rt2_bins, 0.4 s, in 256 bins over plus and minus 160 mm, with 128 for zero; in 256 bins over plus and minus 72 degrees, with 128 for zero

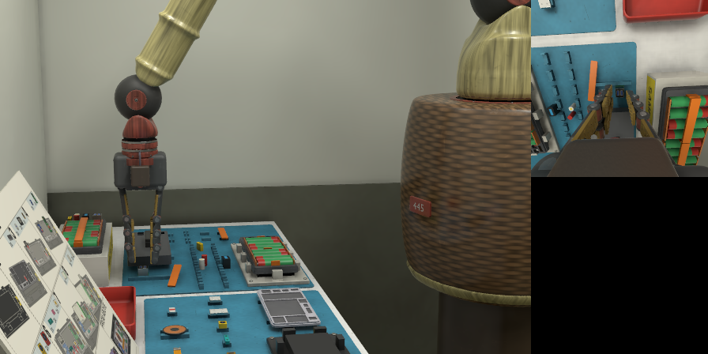R 649 -224 874, 0 0 -100, 96 -27 0, 26. Base. Camera 1009 1130 1270, -40 -90 -18, -91 41 0

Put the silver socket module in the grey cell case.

0 128 127 119 128 128 127 205 128 128 128
